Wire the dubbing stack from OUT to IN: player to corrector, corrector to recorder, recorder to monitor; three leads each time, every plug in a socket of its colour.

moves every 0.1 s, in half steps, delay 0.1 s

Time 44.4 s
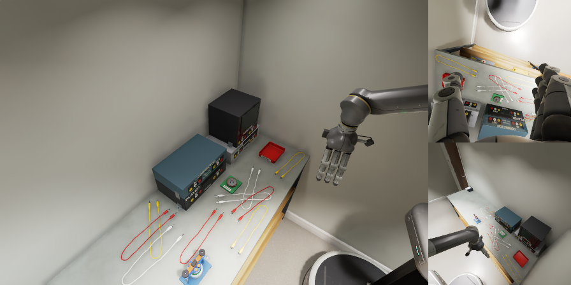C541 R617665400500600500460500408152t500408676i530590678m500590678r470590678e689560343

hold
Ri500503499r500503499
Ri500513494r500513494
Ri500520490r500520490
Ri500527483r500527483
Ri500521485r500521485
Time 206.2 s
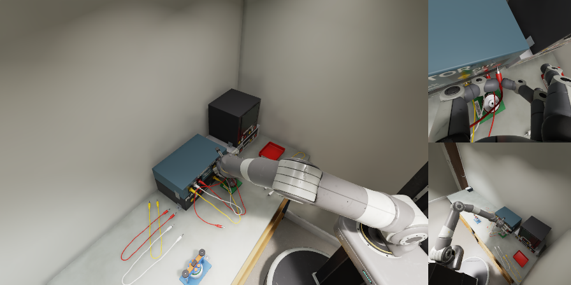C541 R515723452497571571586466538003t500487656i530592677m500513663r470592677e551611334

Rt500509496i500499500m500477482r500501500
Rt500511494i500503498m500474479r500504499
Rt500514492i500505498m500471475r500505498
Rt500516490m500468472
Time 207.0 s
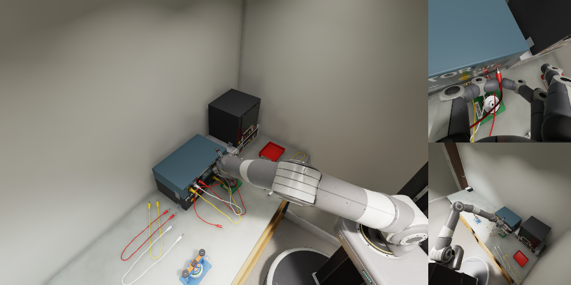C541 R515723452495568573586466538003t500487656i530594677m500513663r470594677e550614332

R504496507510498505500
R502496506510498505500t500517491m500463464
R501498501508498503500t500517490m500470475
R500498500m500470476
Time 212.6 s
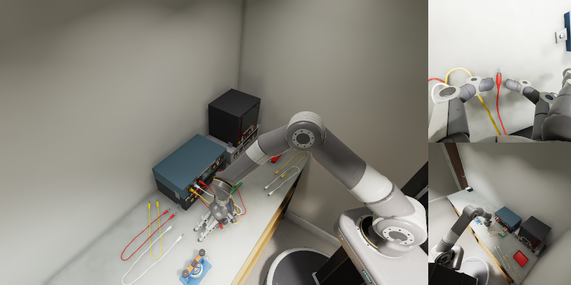C541 R506753377498599485412491454020t500477658i530624657m500521660r470619662e567606375

hold
hold
hold
R500502500
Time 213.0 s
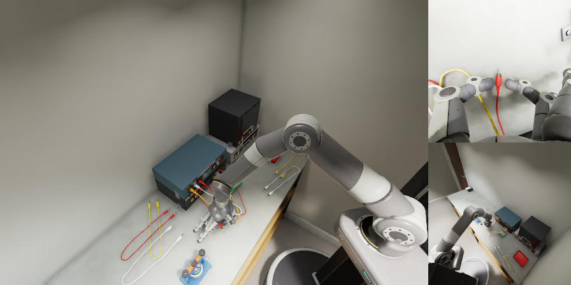C541 R506754377497599485412491454020t500477658i530624657m500521660r470619662e566607376

hold
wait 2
R500502500
R500504500
hold
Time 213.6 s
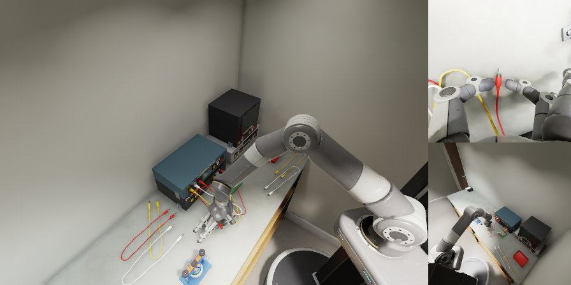C541 R506755377497599485412491454020t500477658i530624657m500521660r470619662e566608376

hold
Rt500505500m500495500
hold
Rm500495500
Rt500503501m500495500
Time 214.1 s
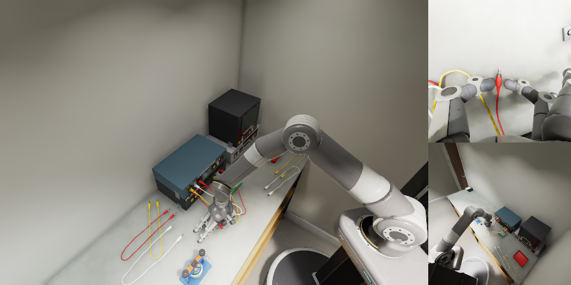C541 R506755377497599485412491454012t500481657i530624657m500517660r470619662e566608376

Rt500503501m500495500
Rt500503500m500495500
Rt500502498i500500501m500494497
Rt500503498i500498502m500494497r500504496
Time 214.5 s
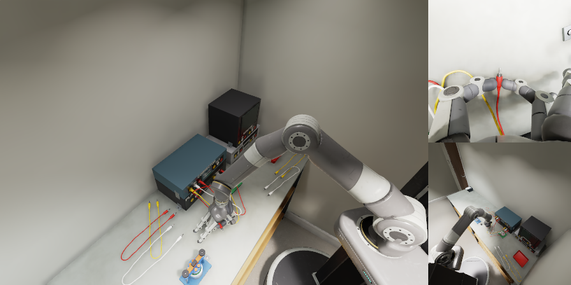C541 R506755377497599485412491454006t500483658i530624657m500513661r470619662e566608376

Ri500496504r500503497
Ri500495504
Ri500496504r500503497
hold
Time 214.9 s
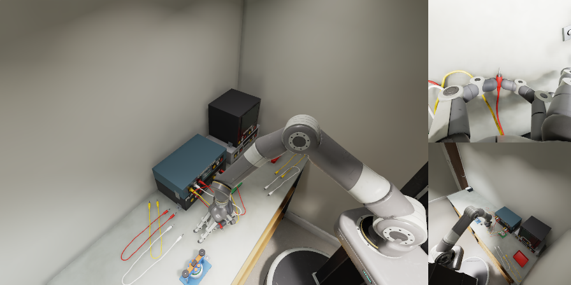C541 R506755377497599485412491454005t500483658i530620661m500512660r470617664e566608376

hold
R500498500i500500499
R500494497500502500500
R496476487499504499500i500500499
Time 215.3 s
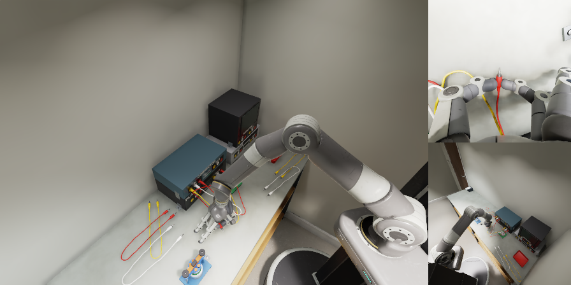C541 R506755377497599485412491454005t500484658i530618662m500512660r470615665e566607376

R492454475496506498500t500504498i500499501m500494497r500505496
R484436461490514495500
R476428452486522494500i500497502m500493496
R470424452482526492500t500505498i500497502m500492496r500502498
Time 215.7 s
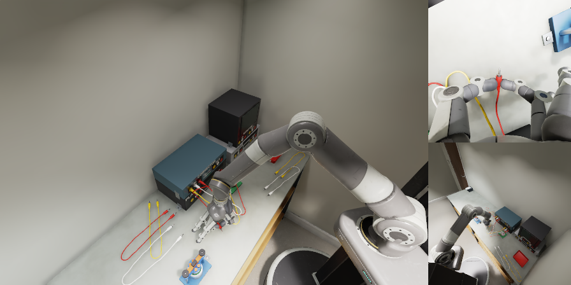C541 R503744370498598480408491462004t500484658i530618662m500511660r470617663e569601372

R471422456479530492500t500506497i500498502m500491495
R472416469479534495500
R474412480479536497500t500507496i500498502m500489494
R474408489480538499500
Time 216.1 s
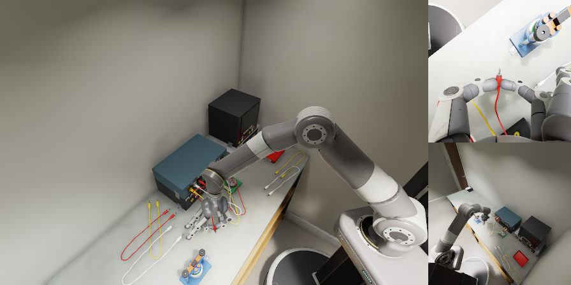C541 R498728362497595469402491483004t500484658i530616664m500511660r470615665e572596370

R475406496482538500500t500508496i500498501m500488493r500503497e538466506
R480406502483538502500
R488408508483538502500i500498501m500486492
R498406515481540503500t500509495r500504497
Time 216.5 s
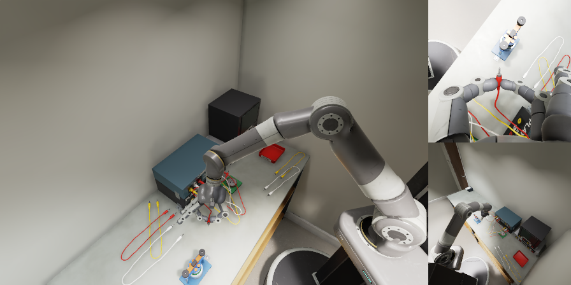C541 R492705361484589458402491517004t500484658i530613666m500511660r470613667e583585370

R506408522483540505500i500498501m500485491
R515408526483542507500
R522410528484542509500t500510494i500498501m500483490r500503498
R528414531484542509500
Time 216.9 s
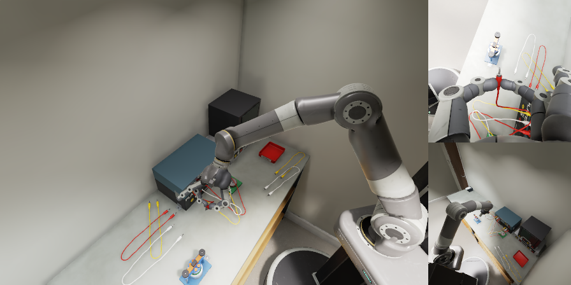C541 R493687365469584455411491545004t500484658i530611667m500511660r470614666e594577368

R531416534485540510500t500512493i500498501m500482489r500501499
R533418537487540512500
R536420538487540512500i500498501m500481488r500499500
R536426535489538512500t500513492i500499501m500480487r500497502
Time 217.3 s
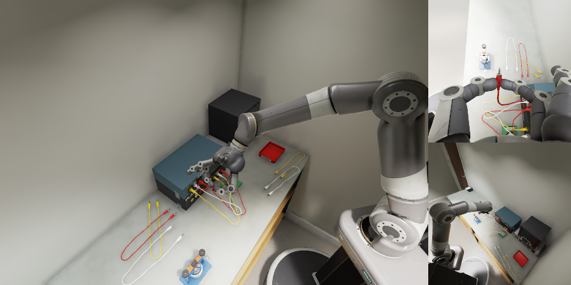C541 R499668372448575460431491571004t500484658i530609668m500511660r470616665e610566360

R534434532492534512500i500499502m500479487r500495503
R527450524492526509500t500514491i500498502m500479486r500494504
R519466518495516507500
R509484510497508503500m500477485r500495503
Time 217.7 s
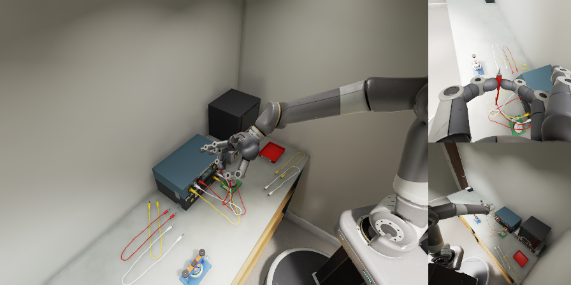C541 R506652380432567471454491588004t500484658i530607670m500511660r470610668e624560347

hold
Rt500515490i500498501m500476484r500496502
hold
Rt500516489i500498501m500475482r500498501
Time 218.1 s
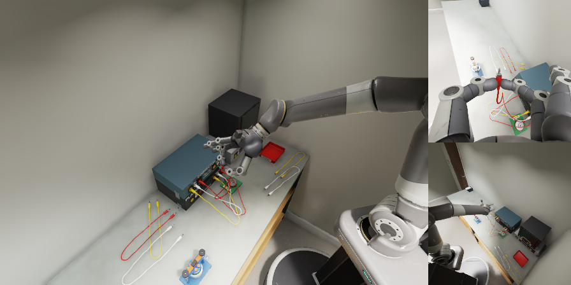C541 R507651381431567472456492589004t500484658i530605671m500511661r470605671e624560347

hold
Rt500517489i500498501m500474481r500498501
hold
Rt500518488i500498501m500473480r500498502
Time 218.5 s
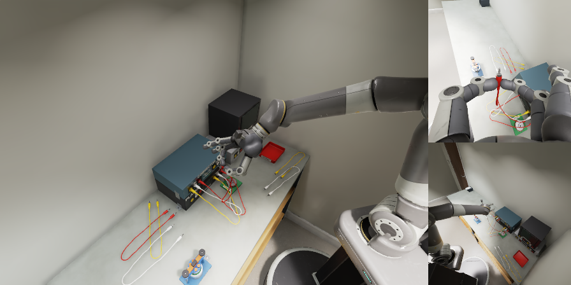C541 R507651381431567472455492589004t500484658i530603672m500511661r470604672e624560347

hold
Rt500519487i500498501m500471479r500497501
hold
Ri500497501m500470477r500498501
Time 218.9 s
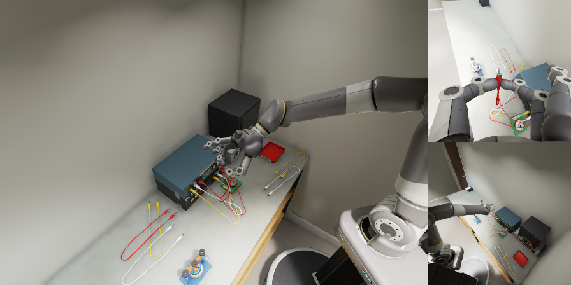C541 R507651381431567472455492589004t500484658i530602673m500511661r470602673e624560347

Rt500520486r500499501
hold
Rt500521485i500499501m500469475r500498501
hold
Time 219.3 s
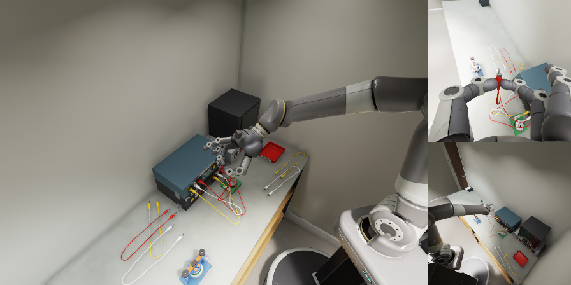C541 R507651381431567472455492589004t500484658i530599674m500511661r470599674e624560347

Ri500498501m500467474r500498501
hold
Rt500522484i500497501m500466473r500498501
hold
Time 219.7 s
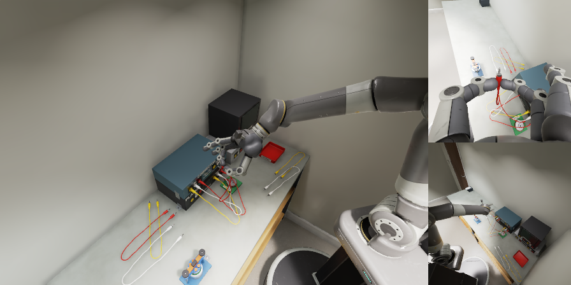C541 R507651381431567472455492589004t500484659i530597675m500511661r470598675e624560347

Ri500498501m500466472r500498501
R505494512501504501500
R515484535500510503500
R526472557498516504500
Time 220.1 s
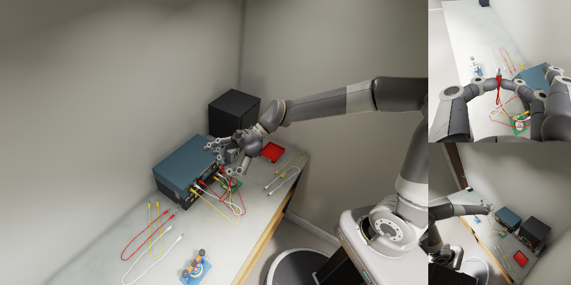C541 R508650383430566473457491590003t500484659i530595676m500511661r470596676e625559346

R531468571497520505500
R534466574497522508500
R534464574498522507500
R534464574498522507500
